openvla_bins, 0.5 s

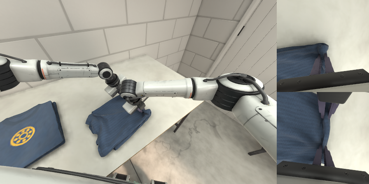R 20 106 563, 21 44 87, 70 -69 18, 9. L -79 36 629, 29 51 81, 67 -71 21, 13. Base. Head 8 46. Camera 503, 0 -70 -72

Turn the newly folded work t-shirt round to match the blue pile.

128 128 128 128 128 128 13 128 128 128 129 127 127 9 128 128 128 128 128
